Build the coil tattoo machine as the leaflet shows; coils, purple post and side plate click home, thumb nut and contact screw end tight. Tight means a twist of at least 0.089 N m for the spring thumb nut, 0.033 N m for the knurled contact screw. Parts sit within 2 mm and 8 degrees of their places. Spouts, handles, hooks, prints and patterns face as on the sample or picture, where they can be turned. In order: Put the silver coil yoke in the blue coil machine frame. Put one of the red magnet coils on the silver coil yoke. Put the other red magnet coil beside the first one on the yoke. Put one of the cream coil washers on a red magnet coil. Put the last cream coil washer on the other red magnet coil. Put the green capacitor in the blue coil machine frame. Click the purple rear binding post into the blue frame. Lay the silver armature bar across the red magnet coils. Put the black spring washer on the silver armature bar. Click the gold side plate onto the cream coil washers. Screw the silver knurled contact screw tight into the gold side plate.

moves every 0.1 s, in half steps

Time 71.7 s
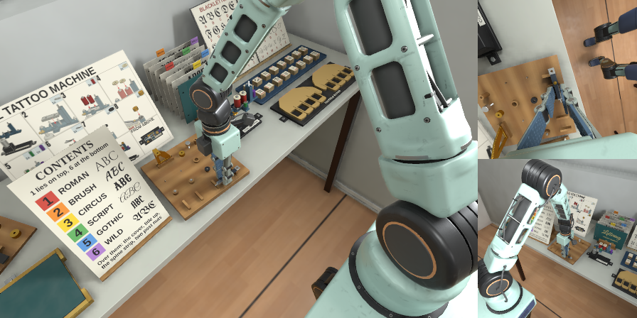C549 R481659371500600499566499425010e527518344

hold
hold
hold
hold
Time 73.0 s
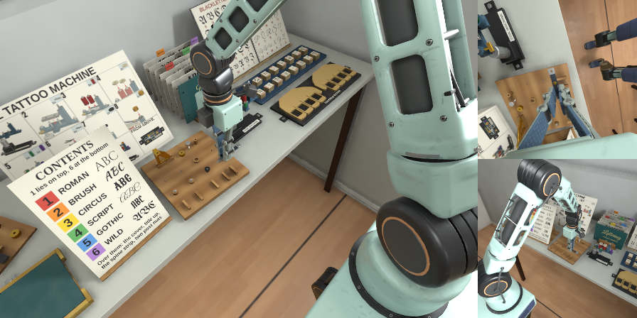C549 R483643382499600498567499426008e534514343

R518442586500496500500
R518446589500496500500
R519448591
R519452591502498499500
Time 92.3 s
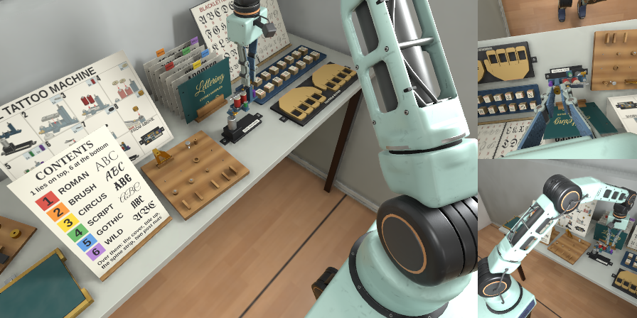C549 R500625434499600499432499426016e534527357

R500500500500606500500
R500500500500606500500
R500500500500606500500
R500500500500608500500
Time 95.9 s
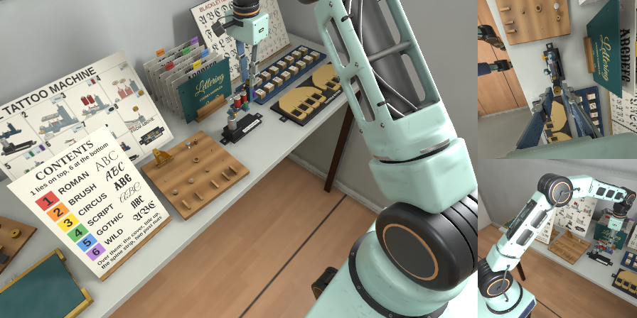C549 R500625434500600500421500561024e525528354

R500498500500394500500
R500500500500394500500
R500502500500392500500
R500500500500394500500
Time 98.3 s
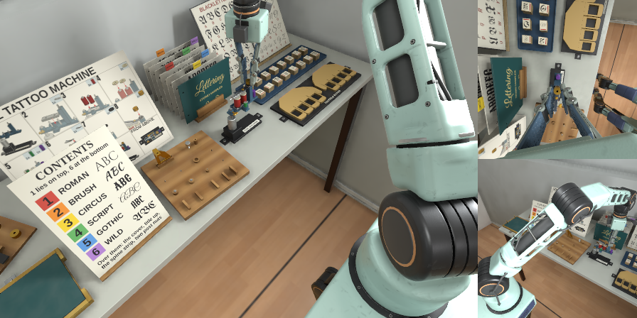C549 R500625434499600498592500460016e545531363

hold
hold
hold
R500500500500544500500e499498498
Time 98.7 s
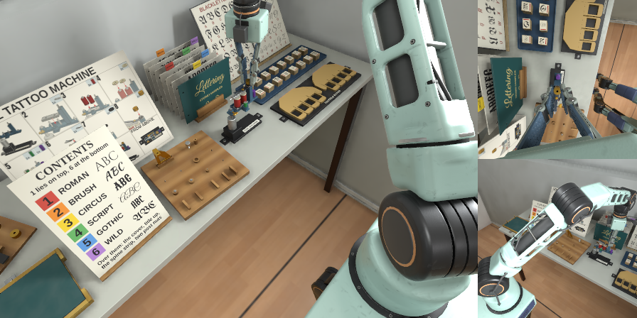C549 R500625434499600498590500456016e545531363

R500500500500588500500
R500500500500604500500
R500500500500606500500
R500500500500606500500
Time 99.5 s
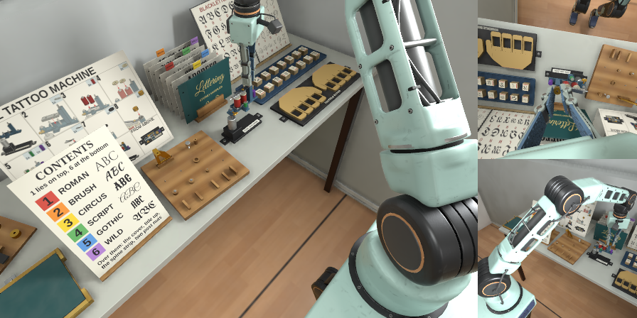C549 R500625434499600499464499407016e537528359

R500500500500606500500
R500500500500606500500
R500500500500606500500
R500500500500606500500
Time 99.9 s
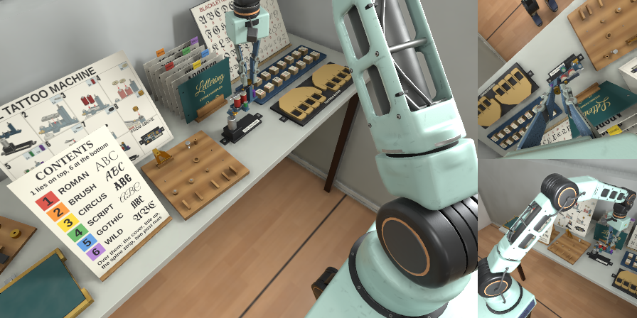C549 R500625434499600499408499462016e532527356

R501500502500606500500
R501500502500606500500
R501500502500606500500
R501500502500606500500
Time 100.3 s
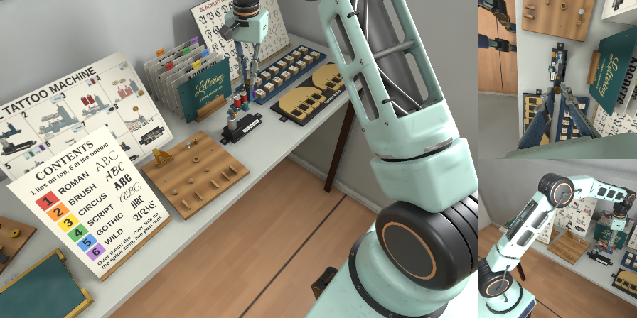C549 R499625434499600499412500548016e527527354

R501500502500606500500
R501500502502606499500
R501500502502604499500
R501500502500606500500
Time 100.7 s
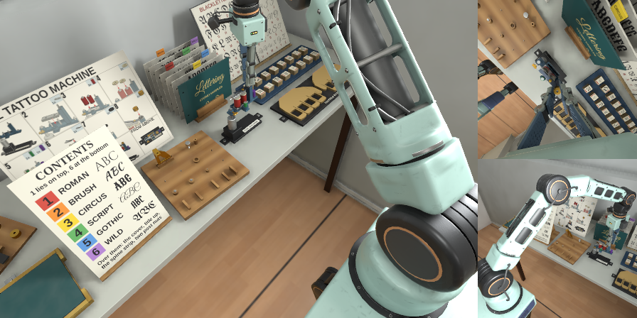C549 R499625434500600499474501597016e521529353

R501500502500606500500
R500500500502606499500
R500500500500606500500
R500500500500608500500
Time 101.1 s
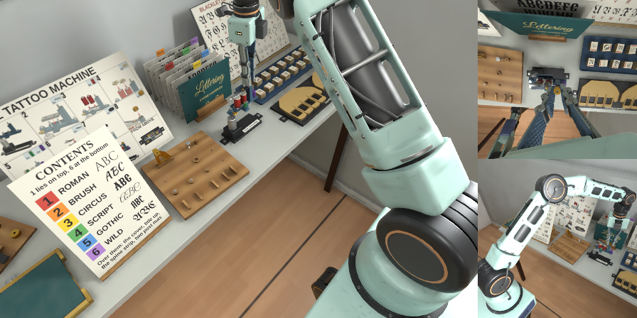C549 R499625434500600499551501586016e516530351

R500500500499606498500
R500500500499606498500
R500500500500598500500
R500500500500560500500
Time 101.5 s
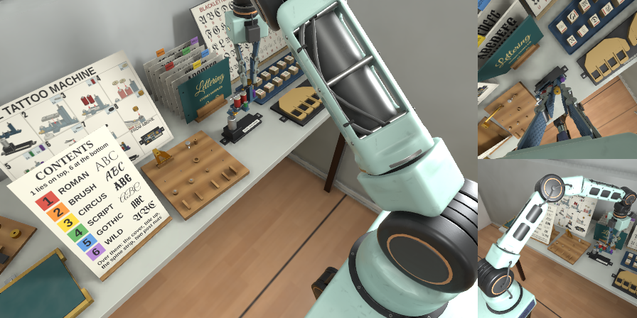C549 R499625434500600498596501529016e512533350

R500500500500522500510
R500500500500504500508
hold
hold
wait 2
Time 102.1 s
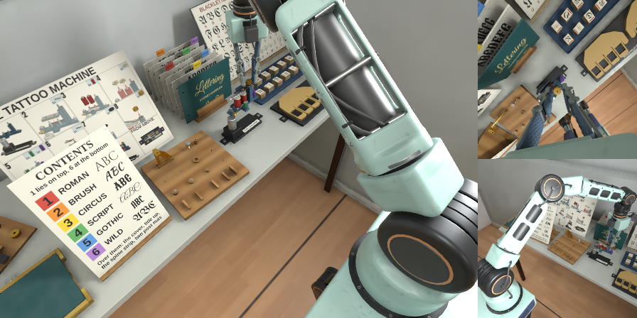C549 R499625434500600498597501525024e511533350

R500500500502454499500
R500500500502410499500
R502500499500394500500
R502500499500394500500
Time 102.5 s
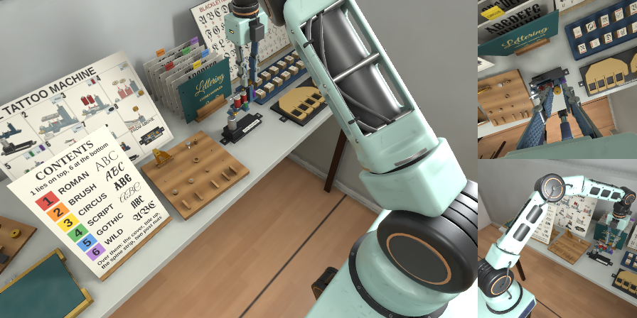C549 R499625434500600499577500563024e514531351

R500500500500394500500
R500500500500392500500
R500500500500394500500
R500500500499394498500
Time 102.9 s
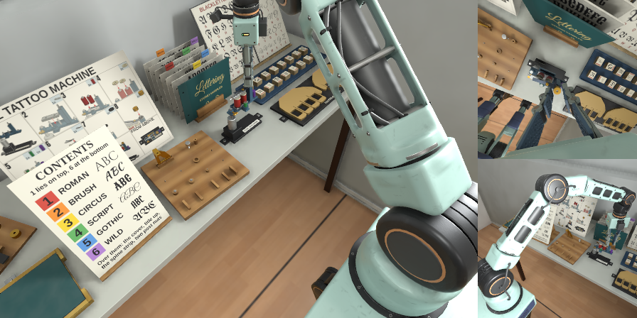C549 R500625434500600500498500600024e519529352

R500500500499394498500
R498500501500394500500
R500500500500394500500
R500500500500394500500
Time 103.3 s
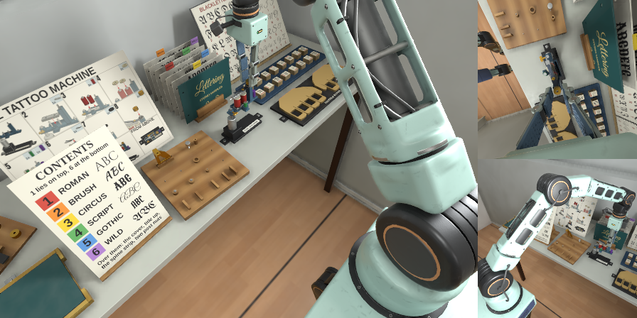C549 R499625434500600500434500575024e524528353

R500500500498396501500
R500500500498394501500e532498512
R500500500500394500500
R500500500500394500500
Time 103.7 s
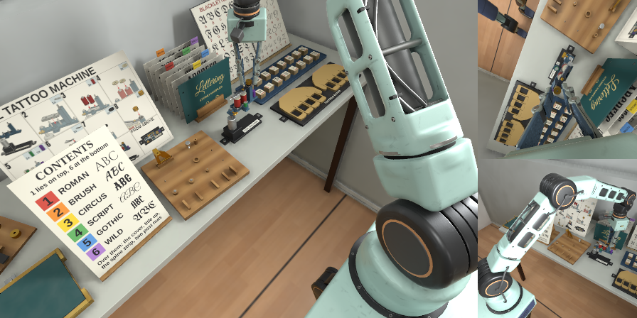C549 R500625434499600500400499504024e530527355

R500500500500394500500
R500500500500394500500
R500500500500392500500
R500500500500394500500
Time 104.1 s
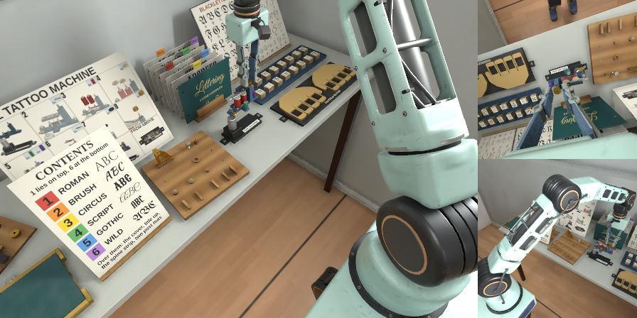C549 R499625434499600499435499424024e535527358

R500500500500394500500
R500500500500394500500
R500500500502394499500
R500500500502392499500
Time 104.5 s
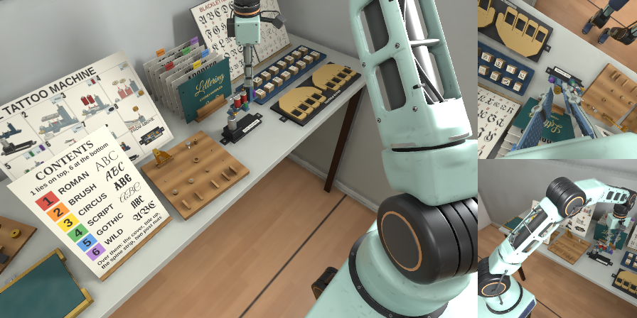C549 R499625434499600499509499400024e540528360

R500500500499394498500
R500500500499394498500
R500502500500394500500
R500500500500400500500
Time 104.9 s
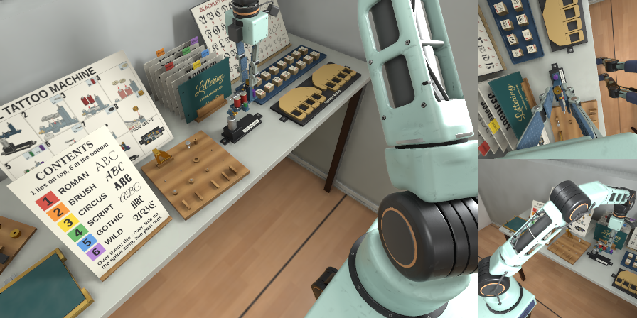C549 R500625434499600499578500438024e544530362

R500500500500440500500
R500500500500480500500
hold
R500500500500500500476
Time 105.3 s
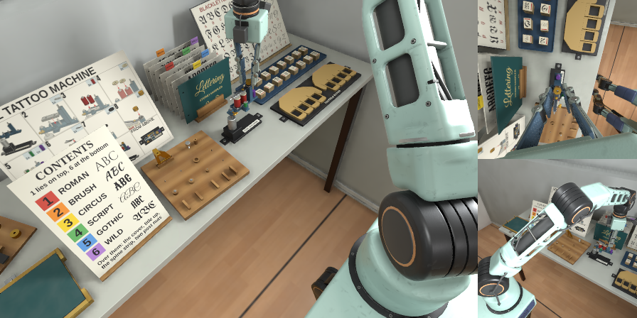C549 R500625434500600499592500461024e545530363

hold
hold
hold
hold
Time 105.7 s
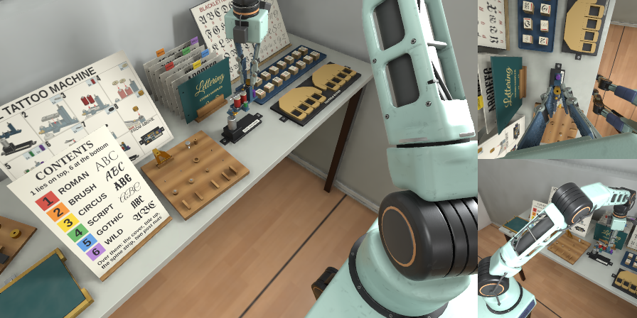C549 R500625434500600499592500461016e545530363

hold
hold
hold
R500500500500544500500
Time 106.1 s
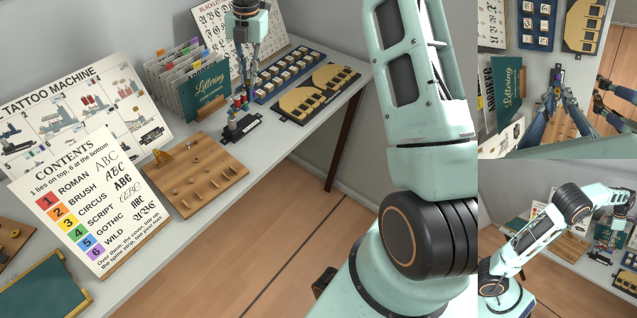C549 R500625434500600499592500461016e545530363

R500500500500588500500
R500500500500606500500
R500500500501606502500
R500500500501606502500e487492492
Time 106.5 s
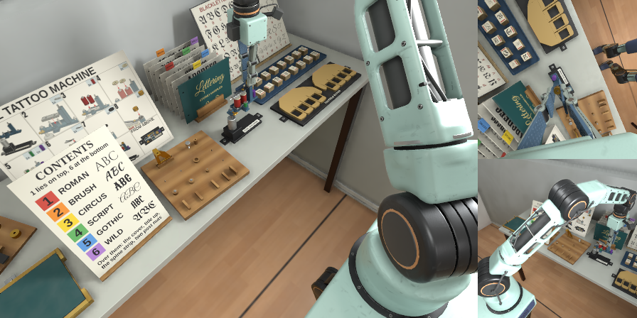C549 R500625434499600499543499410016e541529361

R500500500500606500500
R500500500500608500500
R500500500500608500500
R500500500500606500500
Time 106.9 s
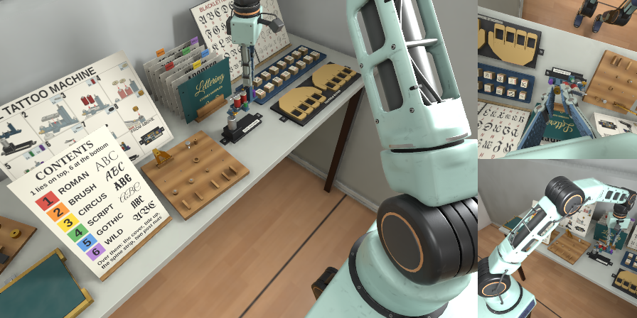C549 R500625434499600499465499406016e537528359

R500500500500606500500
R500500500500606500500
R500500500500606500500
R500500500500608500500
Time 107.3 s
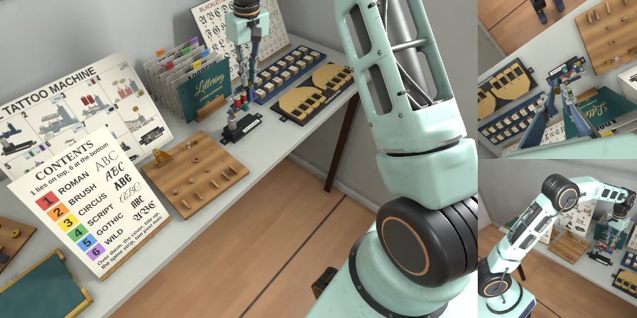C549 R500625434499600499413499451016e532527356

R500500500500608500500
R500500500500606500500
R500500500500606500500
R500500500500608500500
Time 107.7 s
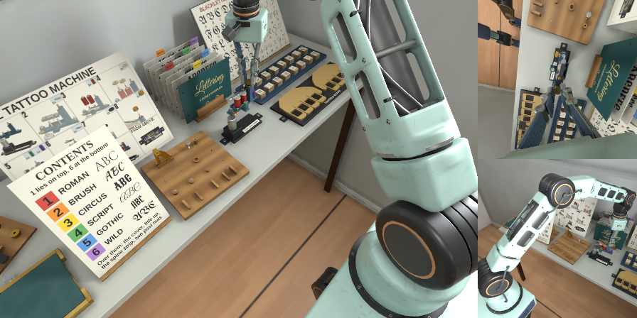C549 R499625434500600499408500539016e527527354

R500500500500606500500
R500500500502606499500
R500500500502606499500
R500500500500606500500
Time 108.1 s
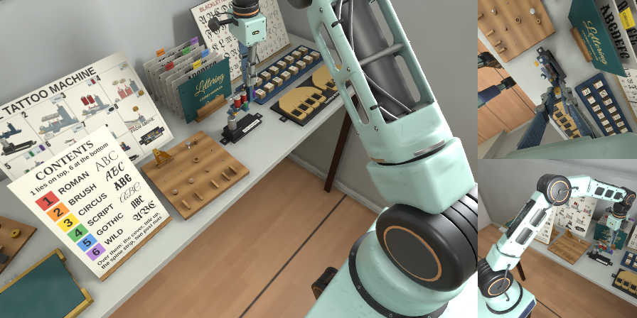C549 R499625434500600499455501589016e521529353

R500500500500606500500
R500500500502606499500
R500500500502606499500
R500500500500606500500
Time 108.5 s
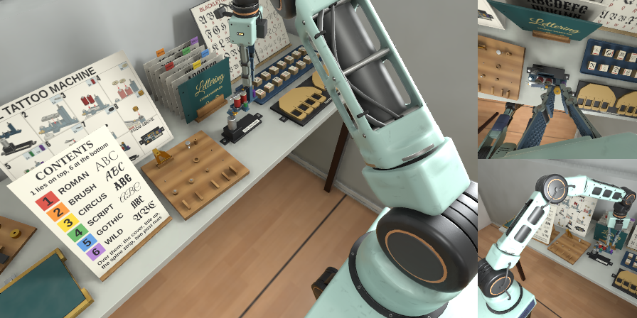C549 R499625434500600499542501591016e516530351

R500500500500608500500
R500500500502608499500
R500500500500598500500
R500500500500562500500
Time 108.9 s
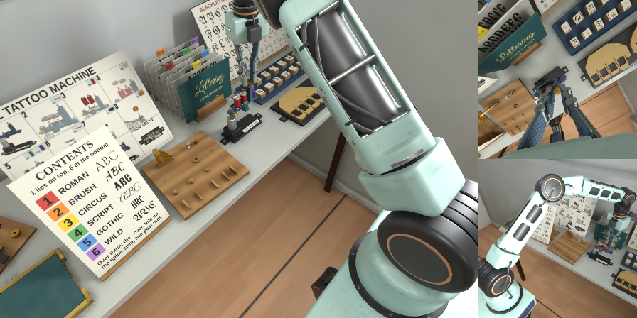C549 R499625434500600499594501534016e512533350

R500500500500522500510
R500500500500504500508
hold
hold
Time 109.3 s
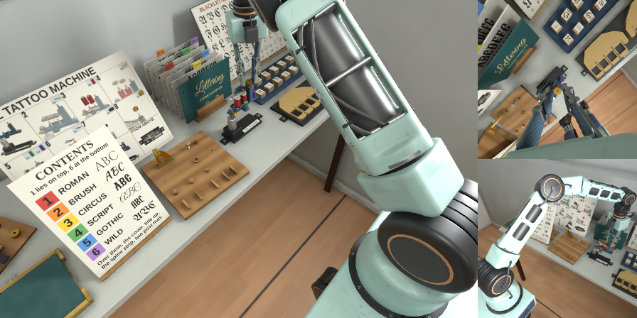C549 R499625434500600499597501525024e511533350

hold
hold
R500500500500454500500
R500500500500408500500
R500500500500394500500
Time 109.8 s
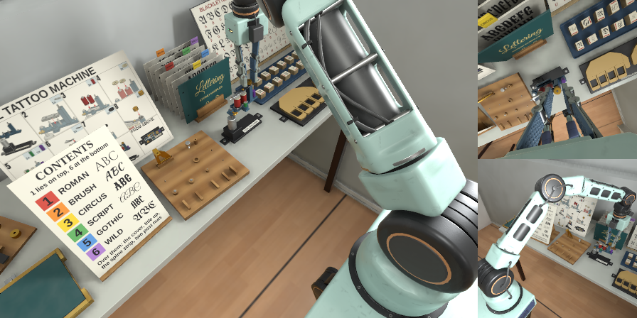C549 R499625434500600499583501555024e513532351

R500500500500394500500
R500500500500394500500
R500500500500394500500
R500500500500392500500
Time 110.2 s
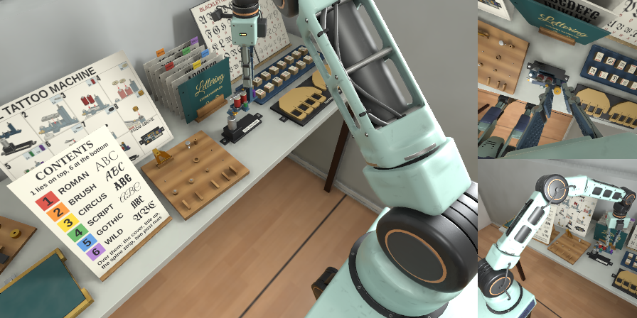C549 R499625434500600499508501600024e518530352

R500500500500392500500
R502500499500394500500
R500500500500394500500
R500500500500394500500
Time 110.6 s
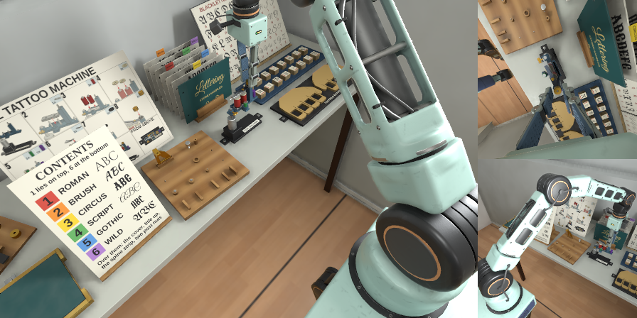C549 R500625434500600500441500581024e523528353

R500500500500394500500
R500500500500394500500
R500500500500394500500
R500500500500394500500
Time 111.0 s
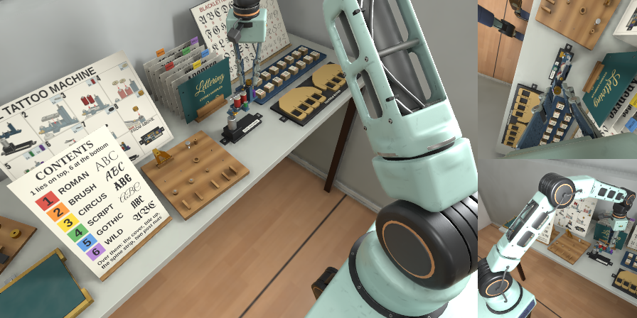C549 R499625433499600500400499503024e528527355

R500500500499394498500
R500500500499394498500e529502515
R500500500500394500500
R501500502500394500500
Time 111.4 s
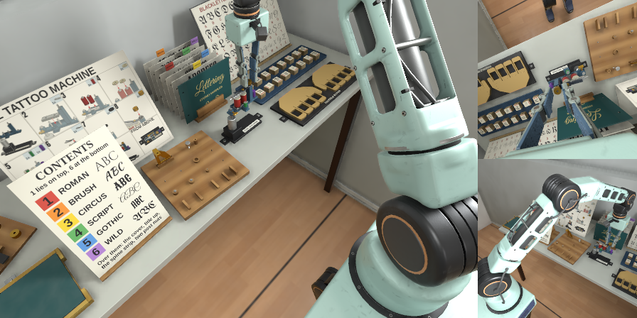C549 R500625434499600500422499438024e534527357

R500500500500394500500
R497500499500394500500
R500500500500394500500
R500500500499394498500
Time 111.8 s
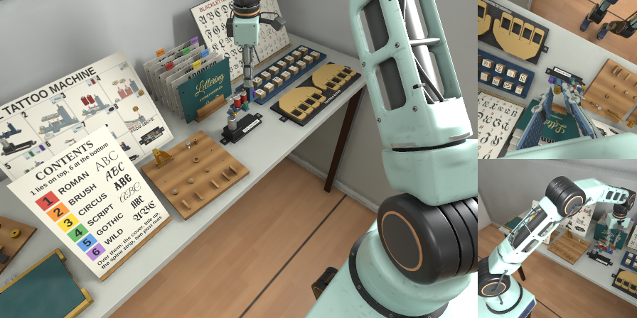C549 R500625434499600499500499400024e539528359

R500500500499394498500
R500500500500394500500
R500502500500394500500
R500502500500394500500
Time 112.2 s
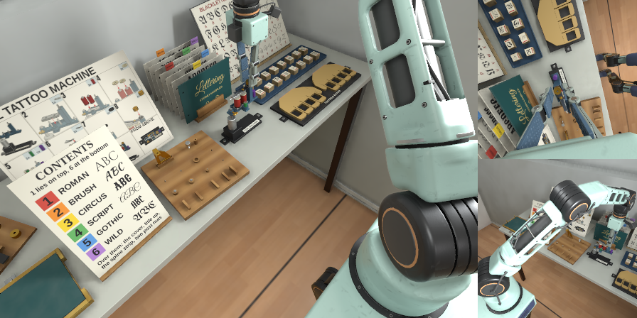C549 R499625434499600499572500431024e543529362

R500500500500400500500
R502498499500438500500
R499500498
R497502499500498500500
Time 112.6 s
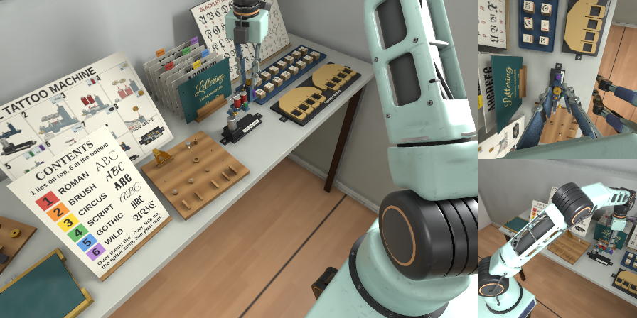C549 R500625433499600499593500462024e546530363

R498500501500500500476
hold
R502500499
hold
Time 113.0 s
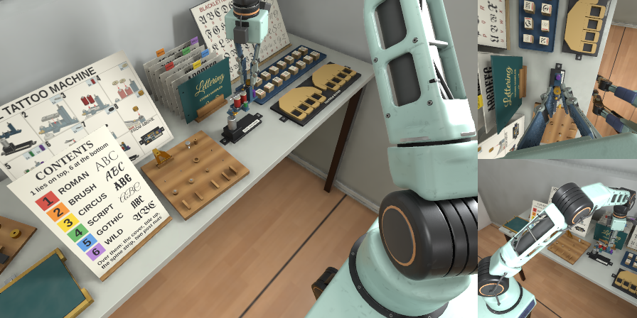C549 R500625434499600499593500463016e546530363

hold
hold
hold
hold
hold
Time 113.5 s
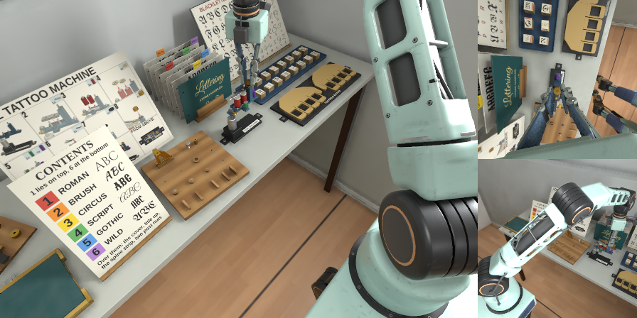C549 R500625434499600499593500462016e546530363

R500500500498544501500
R500500500498588501500
R500500500500604500500
R500500500500606500500
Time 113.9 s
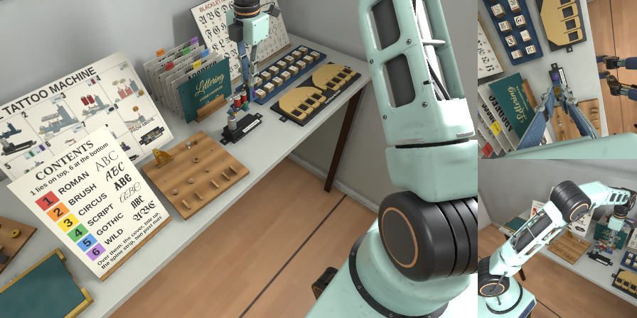C549 R500625434499600498569500428016e543529362

R500500500500606500500
R500500500500606500500
R500500500500608500500
R500500500500608500500
